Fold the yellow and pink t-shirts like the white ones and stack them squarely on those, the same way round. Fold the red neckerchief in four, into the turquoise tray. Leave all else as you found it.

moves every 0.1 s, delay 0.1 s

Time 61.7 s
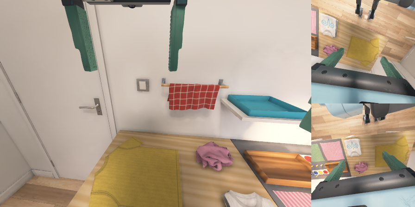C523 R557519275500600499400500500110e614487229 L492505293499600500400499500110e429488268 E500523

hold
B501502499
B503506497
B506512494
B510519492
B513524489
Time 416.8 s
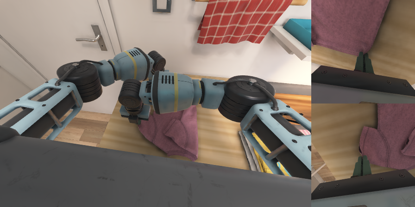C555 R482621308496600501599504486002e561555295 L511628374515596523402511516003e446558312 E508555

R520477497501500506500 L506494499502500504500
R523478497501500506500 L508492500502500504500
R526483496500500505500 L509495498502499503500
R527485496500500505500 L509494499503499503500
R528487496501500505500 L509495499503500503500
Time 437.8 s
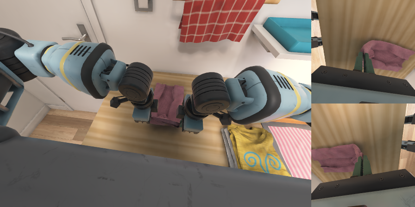C555 R527602298494599511486510401004e606554282 L494601306508599508514491599005e413538311 E508555

R505485531501500500500e500487502 L505486528
R505487532 L505487529
R506489533 L505488531
R506491533501501500500 L505491532501500499500
R506493534 L506494531
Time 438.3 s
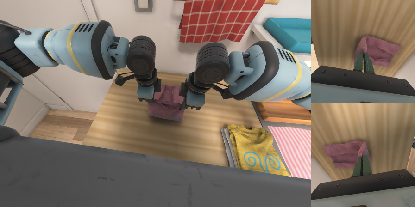C555 R531595317494599511485510402004e605548283 L497594323508599509514490599005e415534311 E508555

R506496534 L506497531501500500500
R506499534501500500500 L506500532e512498503
R507502535502500500500 L505502532
R506504535e490498506 L505503532
R506505534e488497506 L505504532
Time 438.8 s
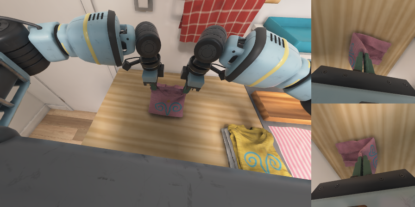C555 R534594336494599513485512402004e601547286 L500593340508599509514489598005e421534313 E508555

R506506533501500499500e488499506 L505507531501500500500
R506508532 L505509530
R505512532501500500500 L505512529
R505514532 L505513529
R505520530502500500500 L505519528
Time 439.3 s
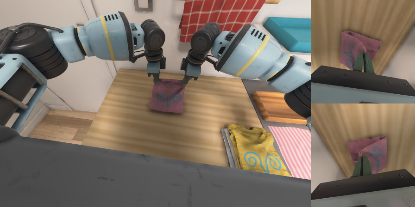C555 R537598351495599513485512402004e595548289 L503598355508599510514489598005e429537314 E508555

R505523528 L505522526
R504525523 L504525521501500500500
R503526519 L503526518
R502529516 L502528515
R502531514 L501530512e515514498
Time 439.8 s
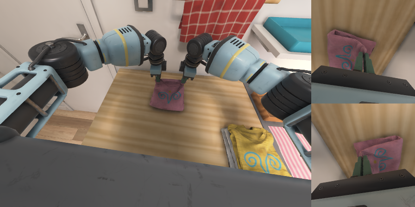C555 R539611364495599514486514402004e585553292 L505610367509599510514489598005e439546314 E508555

R502530510 L501530509501500500500
R502526507 L502526507
R501520504 L501520503
R500513502 L500512502
R500505501 L499505501
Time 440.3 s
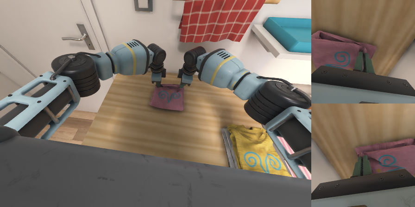C555 R540626369495599515486514402004e577561292 L506624371509599511514488598005e446554313 E508555

hold
hold
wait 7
R500501500500500500510 L500501500
R500501500500500500517 L500501501500500500515
R500501502501500500500 L501501502501500500500
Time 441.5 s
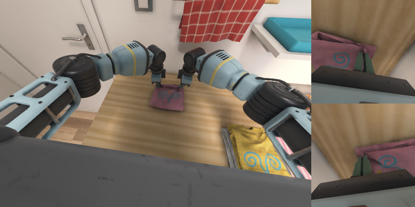C555 R540626369495599515486514402004e577561292 L506625371509599511514488598005e446554313 E508555

R500500504503500500509 L501500504503500500518
R501498512508501499500e504497500 L502499512508500499500
R502494518512501498506e506495500 L502494519512499498506
R502483513510500498500e509491500 L501483515510499498500
R501474504505500499504 L500473506505500499503
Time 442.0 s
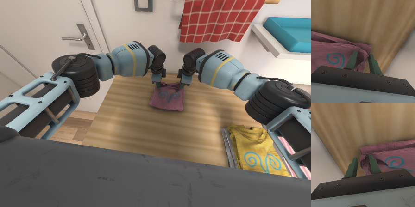C555 R541625373497597525485524404033e579560292 L507624376510597522513477596033e445554313 E508555

R500474496 L499474497
R498481489499500500500 L498481489499500500503
R497485480497500501500 L496485481497500501500e485486502
R494486470495500501504 L495486473495500501500
R494488463494500501500 L494489466494500501500
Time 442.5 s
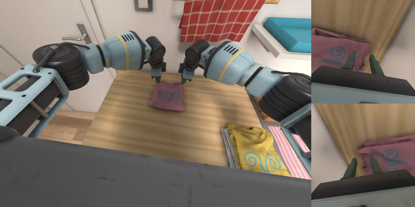C555 R540613368497596527485526405041e588554291 L506611371510597524513475596039e436545314 E508555

R493491460493499501500 L494491463494500500503
R493496461493499501500e516496494 L494495465494500501500
R494499464493500500500 L495498467495500501500
R494504467494500500500 L495503470495500501500
R494509469495500500503 L495508472495500501500e490500499
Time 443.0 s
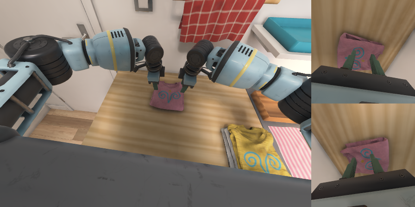C555 R536610348496599516485515402041e596554288 L502608353509599514513484598042e427543314 E508555

R495512472496500500500 L496512475496501501500e493501499
R497512477496500500500 L497512478497501502500
R497510484 L498510485497500501500
R498508490498500500500 L498507491
R499503495 L499504496
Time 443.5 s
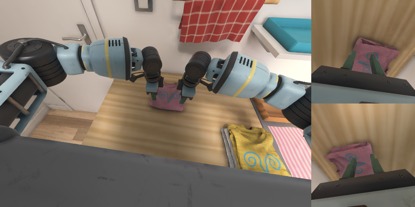C555 R534615336496599510485509402044e599557286 L500614342507599508514491599042e424545313 E508555

hold
hold
hold
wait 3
R500503500 L500502499500500501500
R499505499501500499500 L500505498501500501503
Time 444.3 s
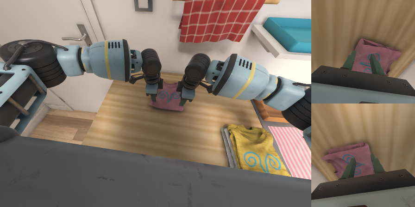C555 R534616335496599510485509401044e599557286 L500615341507599508514491599042e424545313 E508555

R499510498 L499509497
R498513497502500499503 L499513497502500500500
R498517497502500499500 L499517497502500501500
R499519497502500499500 L500519497502500501500
R500520498501500499500 L500520498
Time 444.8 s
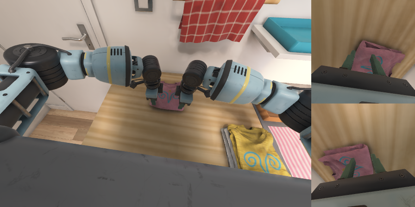C555 R533622334498599512486512402047e598561285 L500621340505599511514489598045e425549313 E508555

R500520499 L499520499
R500518500 L499518499
R500516500 L500516499e503505500
R500511500 L501510500
R500506500 L500506500
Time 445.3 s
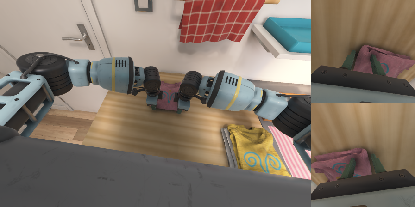C555 R533631333498599513486512402047e598565284 L500630339505599511514488598046e425552313 E508555

R500503500 L500503500
hold
hold
R500501500499500500494 L500502501500500500495
R500502501499500500489 L500502502500500500490
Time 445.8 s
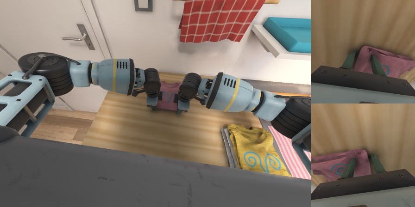C555 R533633333498599513486513402047e597566284 L500631339505599512514488598045e426553313 E508555

R500502502
R500502502500500500494 L500502501499500500495
L500502502
R500502502499500500494 L500502502500500500494
R501502502 L500502502
